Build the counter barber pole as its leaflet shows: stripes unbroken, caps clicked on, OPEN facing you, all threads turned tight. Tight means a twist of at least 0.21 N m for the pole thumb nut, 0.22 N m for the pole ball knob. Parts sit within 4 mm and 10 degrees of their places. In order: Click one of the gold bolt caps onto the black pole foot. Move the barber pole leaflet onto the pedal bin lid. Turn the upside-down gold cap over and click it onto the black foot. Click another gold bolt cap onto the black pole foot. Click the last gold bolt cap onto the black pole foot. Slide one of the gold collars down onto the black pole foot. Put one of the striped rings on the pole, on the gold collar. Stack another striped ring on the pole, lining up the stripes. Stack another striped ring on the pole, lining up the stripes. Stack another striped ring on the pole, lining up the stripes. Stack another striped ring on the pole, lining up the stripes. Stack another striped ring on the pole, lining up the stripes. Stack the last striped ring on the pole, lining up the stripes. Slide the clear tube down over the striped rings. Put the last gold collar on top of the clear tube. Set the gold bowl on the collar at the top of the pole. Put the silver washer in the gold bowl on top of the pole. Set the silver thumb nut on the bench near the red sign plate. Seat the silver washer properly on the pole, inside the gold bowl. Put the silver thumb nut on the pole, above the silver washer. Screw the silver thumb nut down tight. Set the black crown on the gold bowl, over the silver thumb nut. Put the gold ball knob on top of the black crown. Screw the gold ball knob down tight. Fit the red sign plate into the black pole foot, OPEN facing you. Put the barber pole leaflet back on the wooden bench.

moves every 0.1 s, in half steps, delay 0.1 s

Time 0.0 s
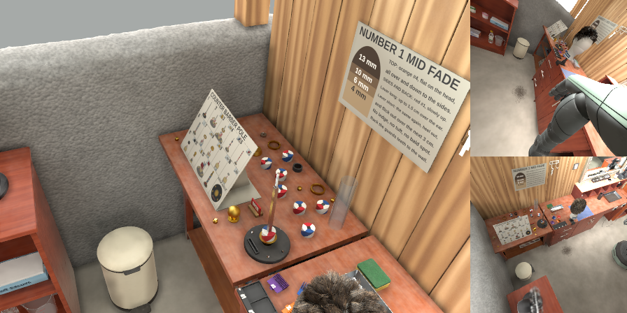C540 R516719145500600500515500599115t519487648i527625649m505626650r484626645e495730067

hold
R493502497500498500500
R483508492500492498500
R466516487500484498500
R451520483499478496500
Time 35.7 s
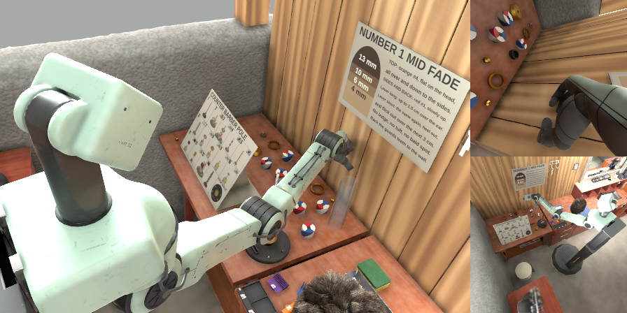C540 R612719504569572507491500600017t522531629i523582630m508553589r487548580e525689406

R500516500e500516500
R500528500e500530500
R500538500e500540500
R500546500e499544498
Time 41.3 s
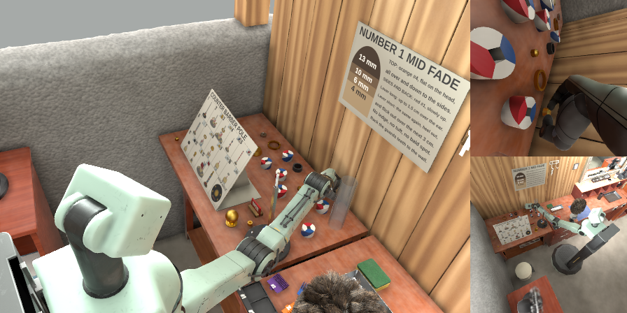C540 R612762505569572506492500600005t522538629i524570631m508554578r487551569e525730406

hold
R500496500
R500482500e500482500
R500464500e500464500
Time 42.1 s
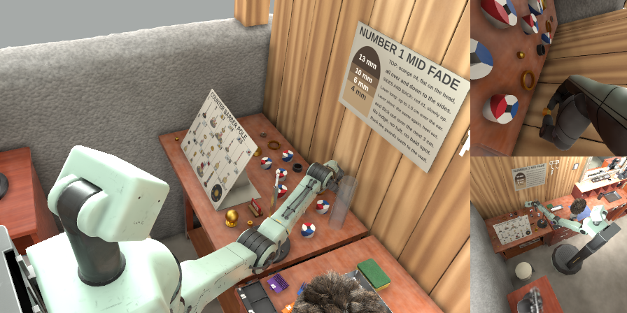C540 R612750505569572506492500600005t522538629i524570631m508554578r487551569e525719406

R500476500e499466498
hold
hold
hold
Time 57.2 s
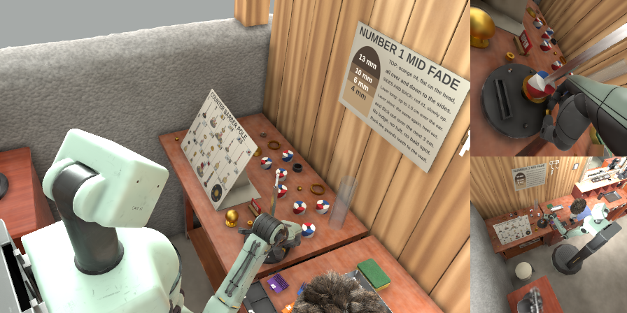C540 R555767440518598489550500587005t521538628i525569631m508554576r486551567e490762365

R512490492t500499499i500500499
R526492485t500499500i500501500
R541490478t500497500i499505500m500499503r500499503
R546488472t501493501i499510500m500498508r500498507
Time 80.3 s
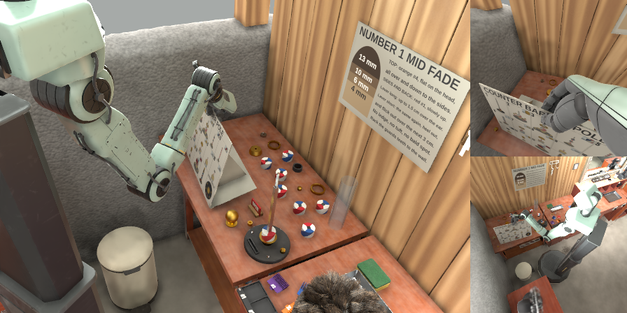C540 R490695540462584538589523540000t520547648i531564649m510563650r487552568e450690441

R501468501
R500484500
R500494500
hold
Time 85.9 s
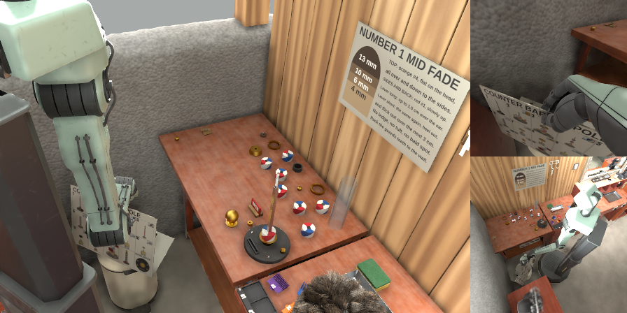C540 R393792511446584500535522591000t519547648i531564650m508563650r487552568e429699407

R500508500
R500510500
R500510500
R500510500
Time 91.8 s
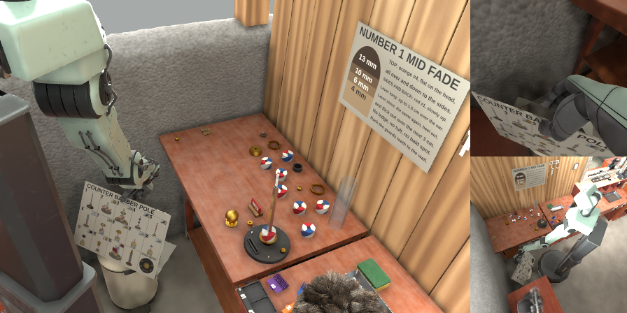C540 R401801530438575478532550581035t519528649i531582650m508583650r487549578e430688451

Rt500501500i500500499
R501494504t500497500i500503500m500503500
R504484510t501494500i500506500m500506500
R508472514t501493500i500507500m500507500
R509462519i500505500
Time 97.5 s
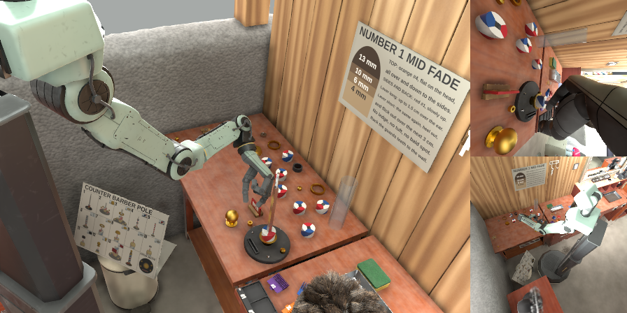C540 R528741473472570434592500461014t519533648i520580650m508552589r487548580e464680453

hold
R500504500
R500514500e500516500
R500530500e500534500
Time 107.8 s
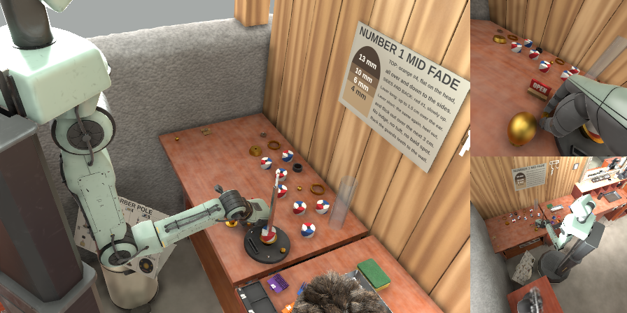C540 R527767471489597520587500549003t520538649i521570651m508552583r487549574e431717406

R500478500t500505499i501495498m500500497r500501497
R500472500m500501498r500501499
R500474500m500501500
R500478500m500501501r500500502
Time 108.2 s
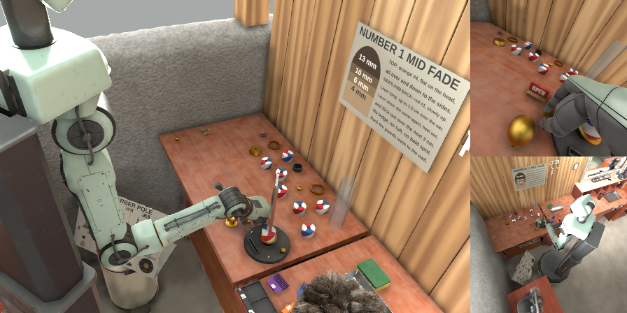C540 R527763471489597520587500549004t520538649i522570650m508552580r487550571e431717406

R501486501499500501500
hold
R500500500
Rm500500501
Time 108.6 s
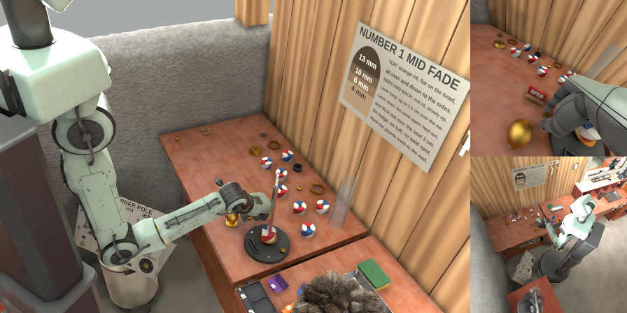C540 R527759471489598519587500549004t520538649i522570650m508553581r487550572e432717406

R500498500
R500484500
R499470501499500499500
R491458511489496494500
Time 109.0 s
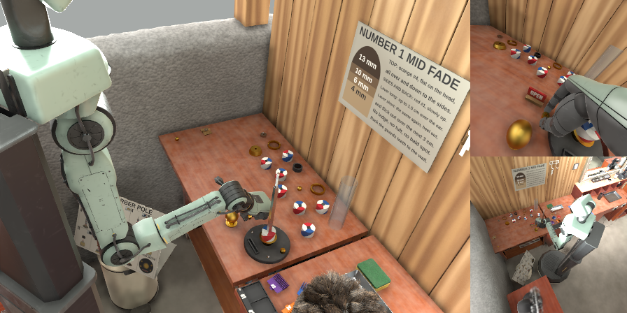C540 R527756471489598519587500549004t520538649i522570650m508553581r487550573e432717406

R484452523481490488500
R476460539472488482500
R470472550465486478500t501507498i501494498r500500499
R466480554464486476500t501508498i501493498m500500498
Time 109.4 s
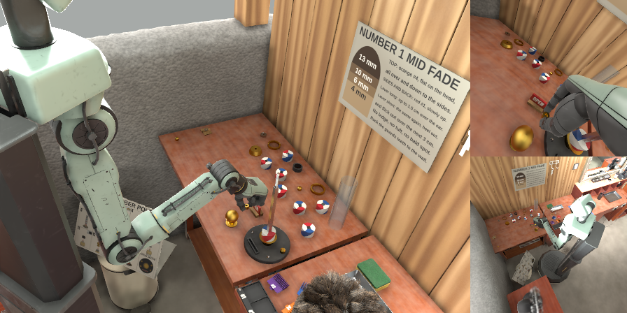C540 R523748477499600502583500555004t520538649i522570650m508553581r487550573e433717408

R464490558468486478500t501509498i501492498m500500497r500501497
R463496560471486478500i501491498m500500497
R462500562470486476500m500501497r500501497
R461504567468488475500
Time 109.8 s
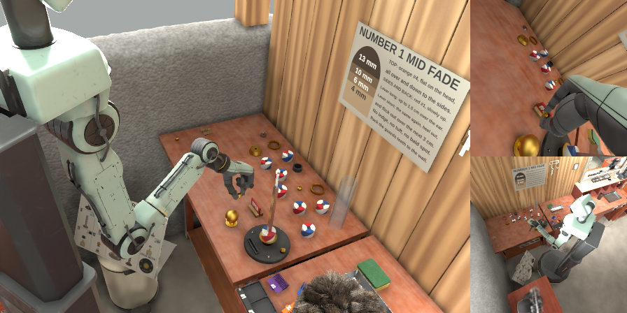C540 R515746490521594475576500565004t520539649i521570651m509553578r487551569e436716414

R458506569470488473500
R455510572470486471500
R451518576467484468500
R449524575467482465500t500507498i501493498m500500499
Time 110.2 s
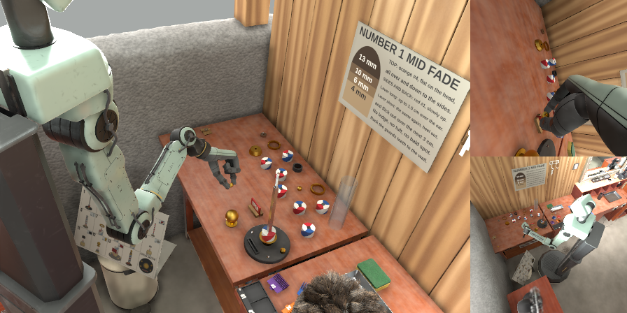C540 R508747503542581459571500571004t520538649i521570651m508554577r487551568e436715422

R452532566470484465500
R457538554473486468500t500506498i501494498m500499501r500500501
R468546538480488475500t500507498i501493497
R478554526488490484500t500508498i501492497
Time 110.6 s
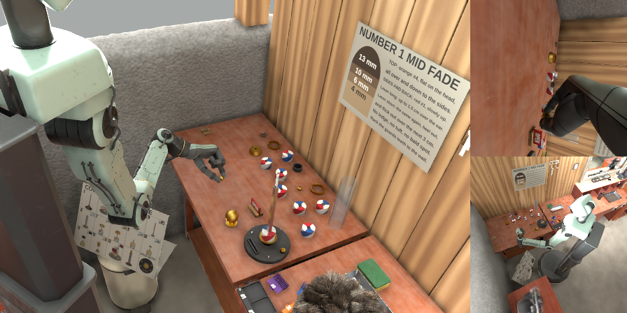C540 R498754517565556449562500578004t520538649i521570651m509554577r487551569e433713434

R490548512495494491500t501509498
R497534503499498499500m500501499r500500499
R500528500
R501528499t500506499i501494499
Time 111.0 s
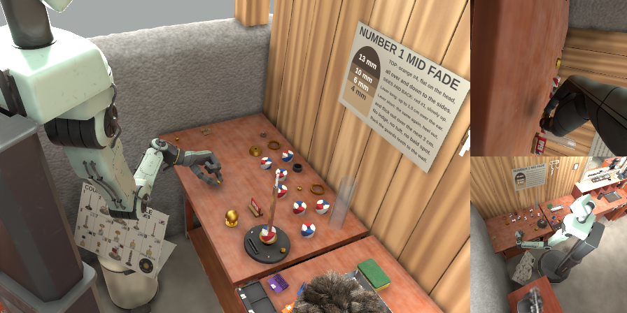C540 R496763519570550449560500580004t520538649i521569650m509554577r487551568e432711440

R501524499t500505499i500496499m500499501r500500501
R500518500500500500500t500504499m500499502r500499502
R500510500t500502499i500498499m500500501r500500501
R500504500t500500499i500500499m500501499r500500499
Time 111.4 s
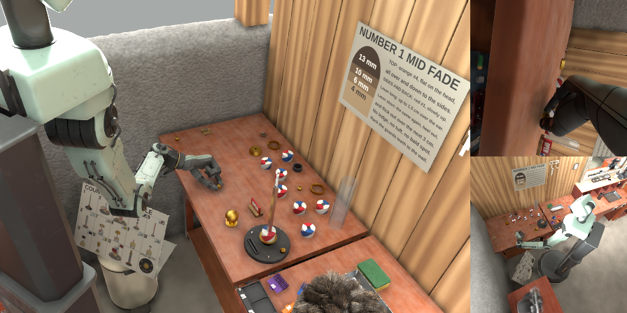C540 R497768519570549448560500580004t520538649i521570651m509553578r487550570e433710441

Rt500499500
Ri500501500
Rt500499500
Rt500498500i499503500
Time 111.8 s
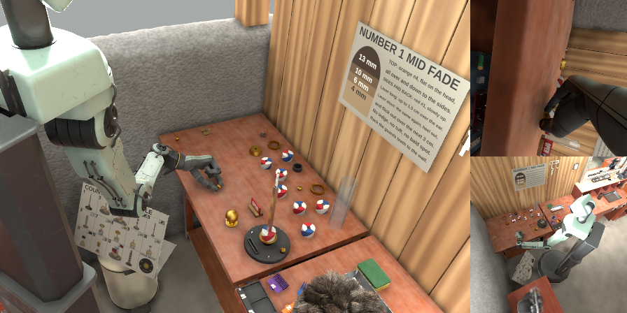C540 R497768519570550448560500580007t520536649i521571650m509554577r487551568e433710441

Rt500495500i499507500m500500502r500499502
Ri499507500r500499506
Rt500498500m500497506r500499506
Rt500501500m499499504r500499507
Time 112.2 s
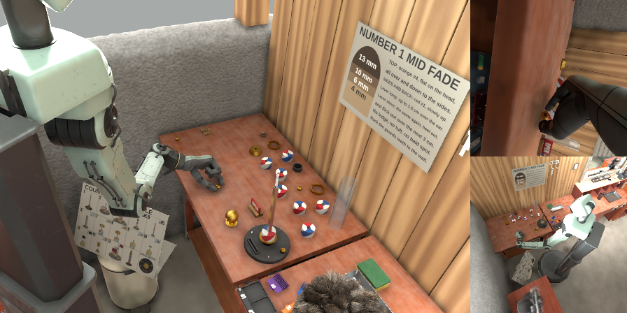C540 R497768519570550448560500580015t519532649i520578650m509554579r487550572e433710441

Rm499497506r500499505
Rm500498505r500499504
R500498500505500506500m500499504
R501496499511500515500m500501502
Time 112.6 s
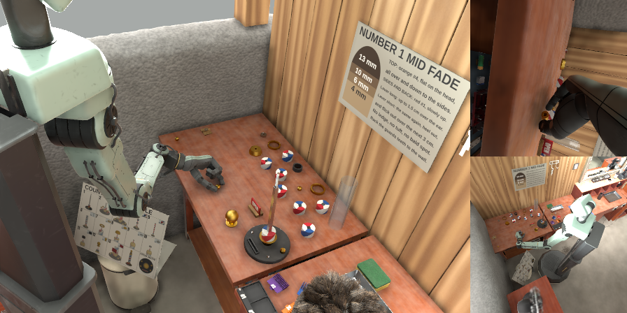C540 R497768519569552449560499580012t520533649i520579650m508550587r487548579e433711440

R504494496518500525500m500501502
R506494495526500533500m500501502
R509492492530500541500m500501502
R509492492532500544500
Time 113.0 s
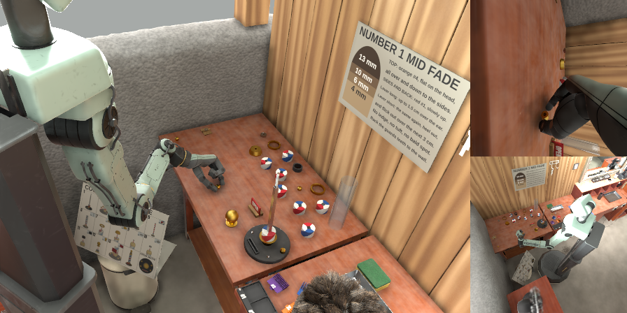C540 R497767519556571458560500580013t519533649i520579650m508551589r487548579e434713434

R509494492534500545500i500499500
R509496492534500545500
R510498490532500544500
R510500490532500544500
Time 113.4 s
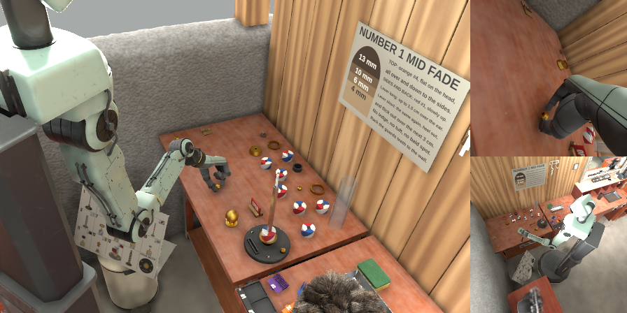C540 R498767518523596483560500580013t519533649i520579650m508552589r487548579e436715422

R510500493532500544500
R510502493531500542500
R510502493531500542500
R509504492531500542500
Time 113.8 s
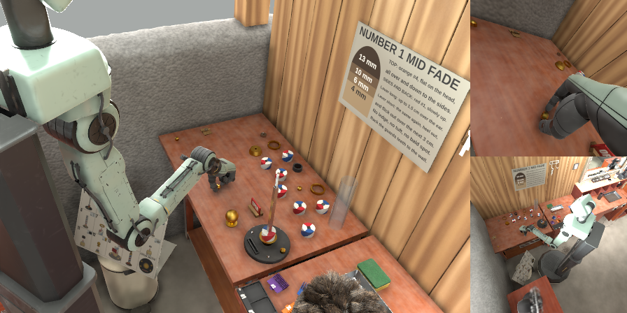C540 R498767517491599507559500581013t519533649i520579650m508552589r487548579e438716417

R509504492531500542500
R510506493531500542500
R509508495531500542500
R506510495530500541500
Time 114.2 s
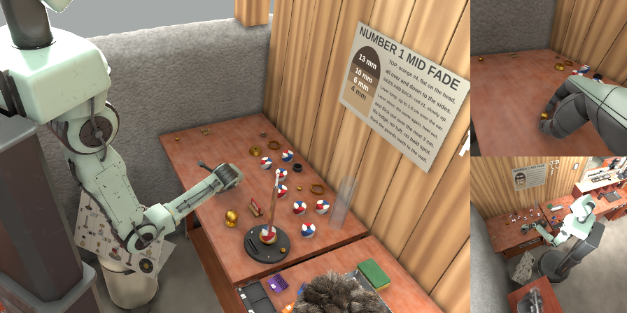C540 R499767517461587530559499581012t519534649i520579650m508552589r487548579e442715417

R506510495524500535500
R503508497518500525500
R500506500511500515500
R500504500504500507500
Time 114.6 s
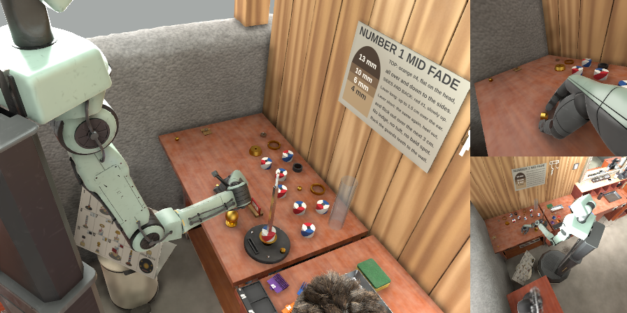C540 R500767516446573541559499580012t520534649i520579650m508552589r487548579e446715417

hold
hold
Rt499502500i500497500
Rt499505500i501494500
Ri501494500
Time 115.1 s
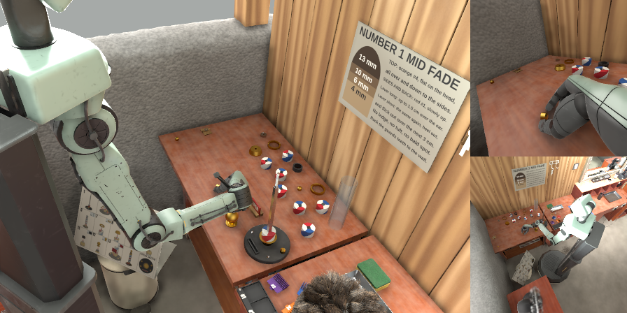C540 R500767516444572541559500581012t520534649i520578650m508552589r487548579e447715418

R499502501t499506500i501494500
Rt499506500i501494500
Rt499501499i500498499
Rt499505498i500495498m500500499
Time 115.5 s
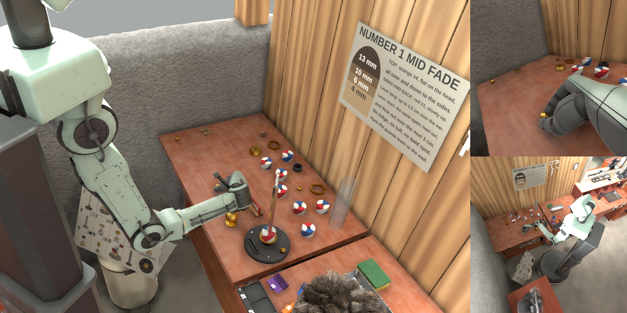C540 R500767516444572541559500581004t521538650i522571651m508552589r487548579e447715418

Rt499508497i501493497m500500496r500500497
Rr500500496
Rt499508498i501493498m500500496
R500500500m500500496r500500497
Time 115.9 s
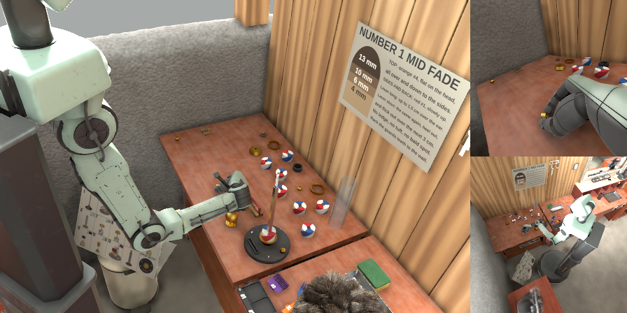C540 R500767516444572541559500581003t521539649i521571650m508552586r487548577e447715418

R500494500m500500496r500500497
R500488500t500506499i501495499m500500496r500500497
R500484500t501504499i501497499m500500497r500501497
R500482500m500501499
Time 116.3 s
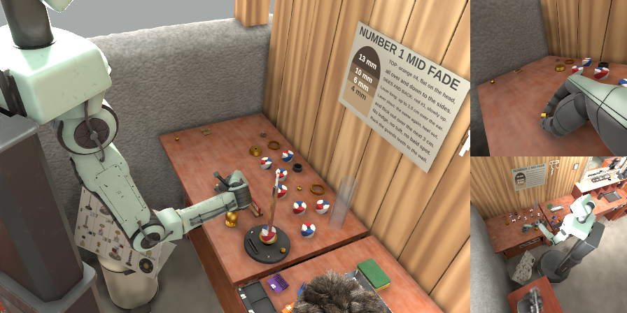C540 R500766516444572541559500580003t519539649i521571650m508552581r487548573e447715417

R500480500r500501500
R499484501i500496499m500500501
hold
R501498501
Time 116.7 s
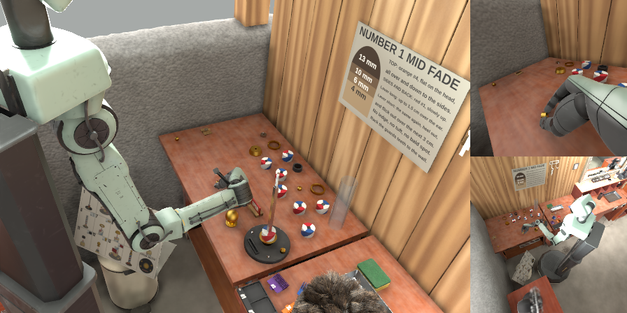C540 R500762516444572541559500580004t520539649i522571650m508553580r487549572e446715417

hold
hold
R499498501496500493500
R497496503488500484500
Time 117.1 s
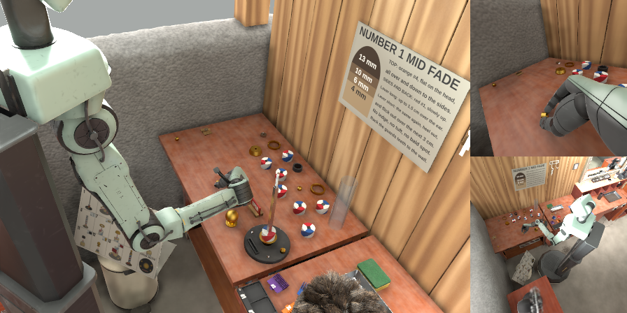C540 R500762516444572541559500581003t520539649i521572650m508553581r487550572e447715417

R493494504480500472500
R493494504473502465500
R491494505472502461500
R491492508470500459500t502505499i501494499
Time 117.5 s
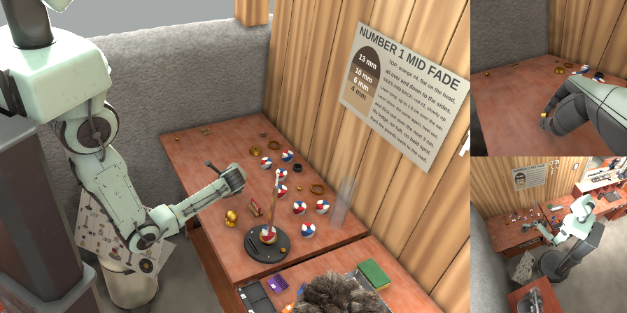C540 R499762517460586530560500580004t520539649i521572650m508553581r487550572e443715417

R491494508469500458500t502506498i501494498m500500499r500501499
R493498507469500458500t501507498i501493498m500501498
R490500507469500458500i501493498m500501497r500501498
R490502507466500458500m500501497r499501497
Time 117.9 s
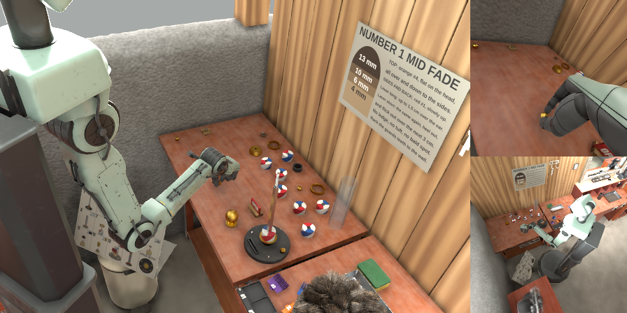C540 R499761517490599508560499580003t521539648i522571650m508553580r487550571e439716418

R491502508466500458500
R493506507469500458500m500500498
R493510507469500458500
R491512505469500458500
